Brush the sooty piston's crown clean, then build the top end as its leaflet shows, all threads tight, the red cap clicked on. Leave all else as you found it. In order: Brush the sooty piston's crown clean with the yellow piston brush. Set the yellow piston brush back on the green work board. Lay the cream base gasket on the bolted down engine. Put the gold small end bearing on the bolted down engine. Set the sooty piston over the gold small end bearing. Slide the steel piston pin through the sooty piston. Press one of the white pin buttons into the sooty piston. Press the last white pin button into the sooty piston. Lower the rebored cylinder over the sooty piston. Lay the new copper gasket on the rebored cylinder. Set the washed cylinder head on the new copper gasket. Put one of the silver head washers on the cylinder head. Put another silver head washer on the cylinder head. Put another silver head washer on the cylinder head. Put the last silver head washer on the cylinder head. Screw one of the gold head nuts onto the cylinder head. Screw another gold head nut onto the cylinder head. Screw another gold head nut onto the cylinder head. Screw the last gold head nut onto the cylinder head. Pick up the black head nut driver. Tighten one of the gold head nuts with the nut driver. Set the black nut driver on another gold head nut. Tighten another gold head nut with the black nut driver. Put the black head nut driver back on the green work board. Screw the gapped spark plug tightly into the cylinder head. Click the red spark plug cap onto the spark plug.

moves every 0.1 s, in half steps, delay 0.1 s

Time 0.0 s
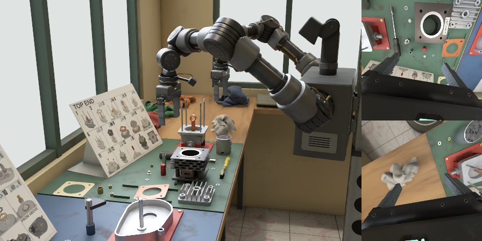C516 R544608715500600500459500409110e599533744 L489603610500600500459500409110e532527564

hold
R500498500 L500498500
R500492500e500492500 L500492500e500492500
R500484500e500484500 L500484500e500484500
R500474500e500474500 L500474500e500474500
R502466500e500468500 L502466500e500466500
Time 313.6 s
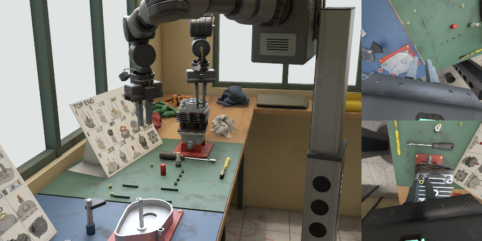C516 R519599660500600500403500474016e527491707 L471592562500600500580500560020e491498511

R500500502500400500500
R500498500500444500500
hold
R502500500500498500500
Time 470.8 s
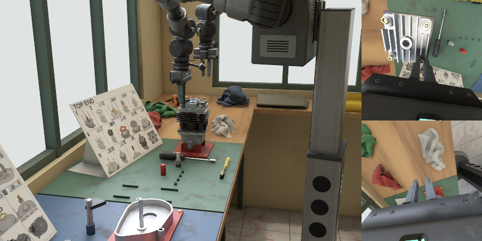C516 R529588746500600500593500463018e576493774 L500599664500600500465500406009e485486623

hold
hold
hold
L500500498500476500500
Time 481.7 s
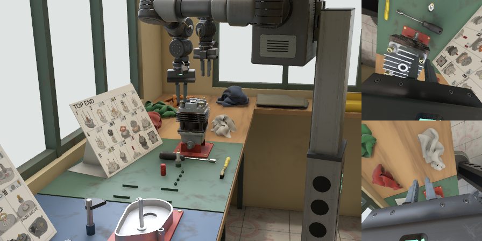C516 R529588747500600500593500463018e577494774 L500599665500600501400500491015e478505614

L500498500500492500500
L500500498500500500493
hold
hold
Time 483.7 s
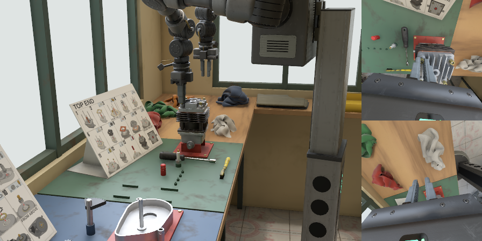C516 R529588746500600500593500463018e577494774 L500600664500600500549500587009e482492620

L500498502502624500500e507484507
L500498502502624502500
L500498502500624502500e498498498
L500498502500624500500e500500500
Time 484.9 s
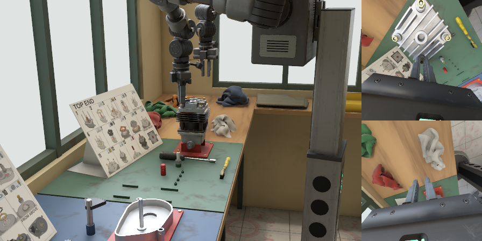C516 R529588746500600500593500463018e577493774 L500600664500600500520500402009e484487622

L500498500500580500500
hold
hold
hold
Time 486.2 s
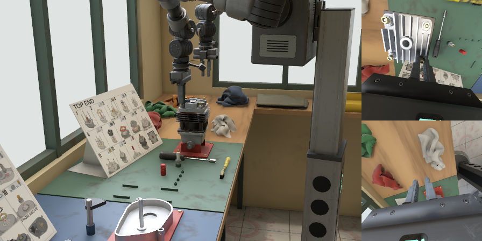C516 R529588747500600500593500463018e577493774 L500600664501600500467500406014e486484624

L502500498500476500500
L500502500500434500500
L500502500500396500500
L500500500500380500500e486522486
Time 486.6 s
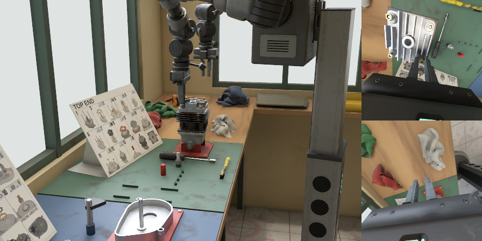C516 R529588747500600500593500463018e577493774 L500599664500600500482500402015e485485623

L500500500500376500500
L500500500500376500500
L500500500500376500500
L500500500500376500500e489526489
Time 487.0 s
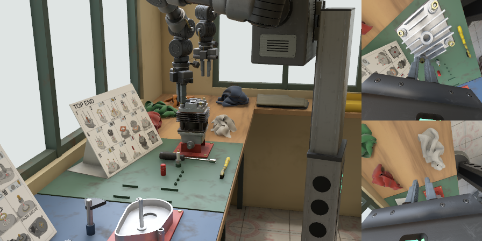C516 R529588746500600500593500463018e577493774 L500599665501600500565500424015e482491620

L500500500500392500500
L500500498500420500500
L502500498500446500500
L502500500500458500500
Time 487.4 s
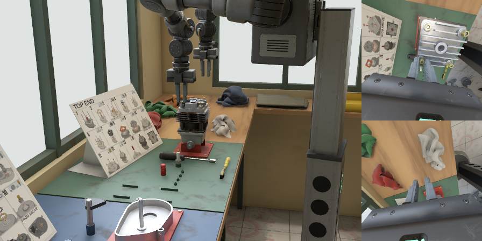C516 R529588746500600500593500463018e577493774 L500599665500600500597500474015e481494618

L500500500500460500500
L498500500500458500500
L500500500500442500500
L500500500500414500500e496514496
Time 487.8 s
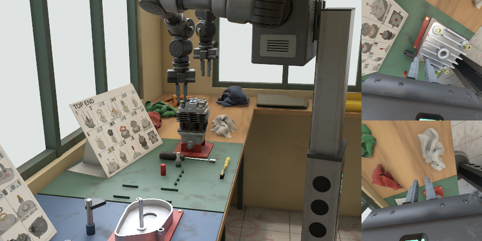C516 R529588747500600500593500463018e577493774 L500599665500600500600500502015e480496617

L500500498500390500500
L500498500500380500500
L502500498500376500500
L500500500500376500500
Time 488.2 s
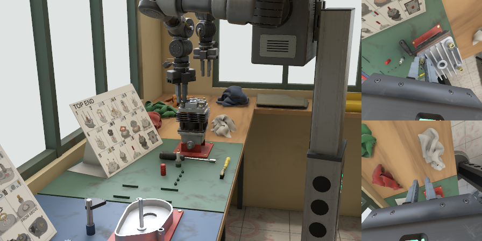C516 R529588746500600500593500463018e577493774 L500599665500600500573500568015e478501615

L500500500500376500500e495522493
L500500500500378500500
L500500500500374500500e498512498
L500500500500376498500e498502498
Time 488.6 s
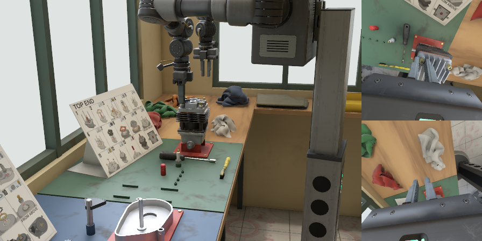C516 R529588746500600500593500463018e577493774 L500599665500600501502499600015e478505614

L500500500500376498500
Re500502500 L500500498500376498500e502496502
Re500500500 L502500498498374500500e502498502
L500498500498374500500e502498504
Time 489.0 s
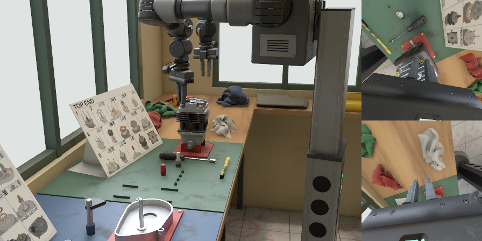C516 R529588746500600500593500463018e577493774 L500600665500600501437500577015e477506614

L502500500500376500500e500498502
L500500500500376500500
L500500498500402500500e498502500
L500500500500442498500
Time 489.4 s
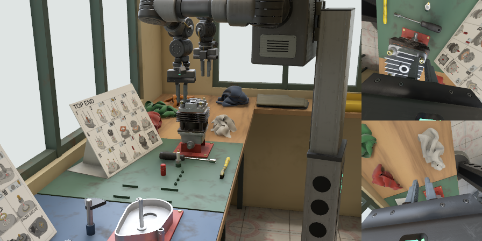C516 R529588747500600500593500463018e577493774 L500599665500600500400500508015e478505614

hold
L500500500
L500500498500500500493
hold
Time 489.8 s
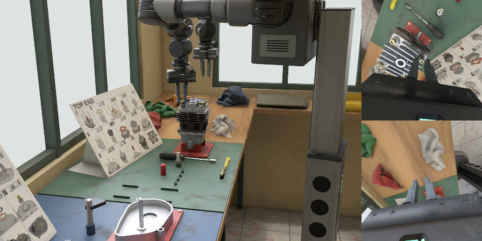C516 R529588746500600500593500463018e577493774 L500599665500600500402501482015e478506614

hold
L500500500
L500500500500524500500
L500500500500568500500
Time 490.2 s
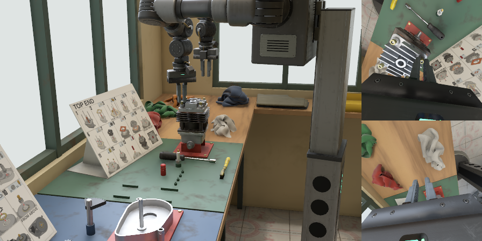C516 R529588747500600500593500463018e577493774 L500599664500600500402500482009e478506614

L500500500500606502500
L500500500500622502500e503470508
L500500500500624502500
L500500500500626500500
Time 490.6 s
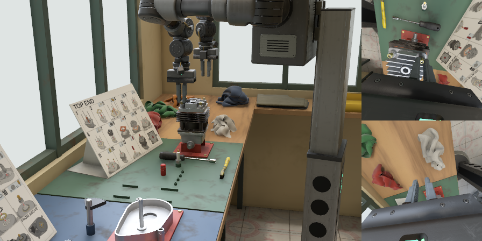C516 R529588746500600500593500463018e577493774 L500599664500600500411500546009e478501615

L500500500500624500500
L500500500500624500500e509468511
L500500500500624500500
L500498500500626502500
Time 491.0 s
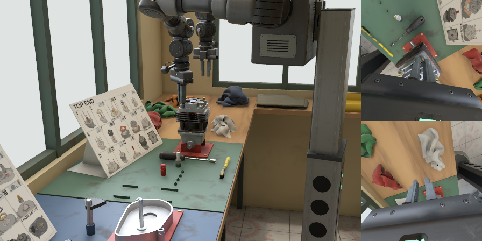C516 R529588746500600500593500463018e577493774 L500600664500600500462500592009e479498617

L498498500500610502500
L498498500502580500500
L498498500500554500500
L500498500500542500500
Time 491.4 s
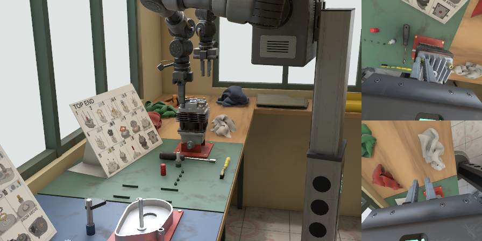C516 R529588747500600500593500463018e577493774 L500600664500600500531500595009e481494619

L500498500500540500500
L500498502502540500500e505488507
L500498502502558500500
L500498502500586502500
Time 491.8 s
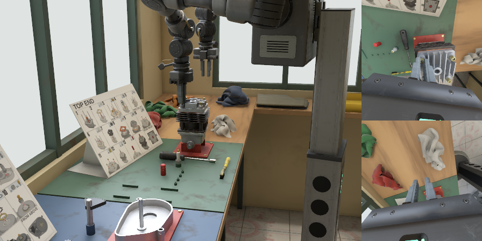C516 R529588747500600500593500463018e577493774 L500600664501600500556500583009e481492619

L500498502500610502500
L500498502500622500500e507486507
L500498502500624500500
L500498502502624500500e502494500
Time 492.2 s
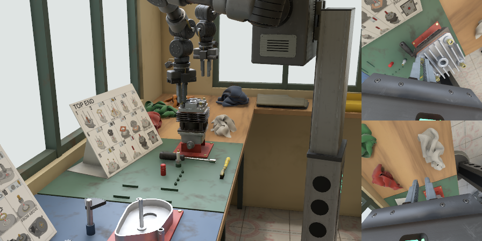C516 R529588746500600500593500463018e577493774 L500600664500600500594500534009e483489621

L500498502502610500500e498502498
L500500500500490500500e500500500
hold
hold
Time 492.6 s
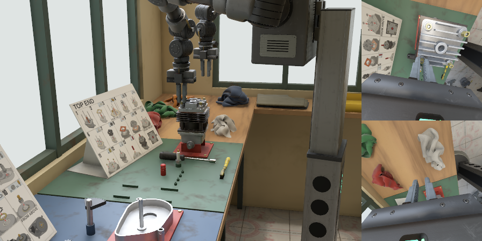C516 R529588746500600500593500463018e577493774 L500600664500600500597500477009e484488621

hold
hold
L500500500500500500508
hold
hold
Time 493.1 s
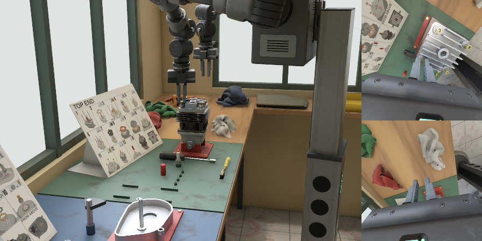C516 R529588746500600500593500463018e577493774 L500600664500600500600500498009e484488622

hold
hold
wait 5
L500492498
L500478498
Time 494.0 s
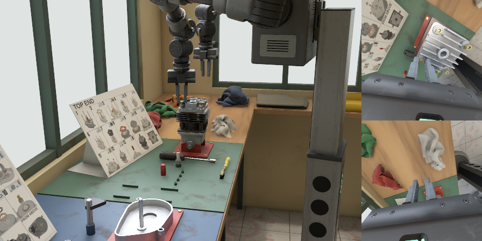C516 R529588747500600500593500463018e577493774 L500600664500600500600500498017e484488622

L500458498
L502444500
L502450500
L502462500
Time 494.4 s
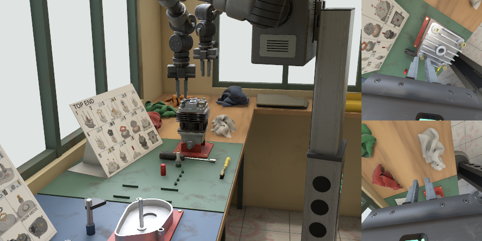C516 R529588746500600500593500463018e577493774 L500592664500600500600500498017e484481620

L500480500
hold
hold
hold
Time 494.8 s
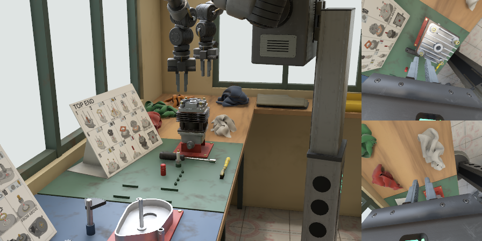C516 R529588746500600500593500463018e577493774 L500588664500600500600500498017e485479619

hold
B500500505
B500500520
R498500498 L500500498 B500500538
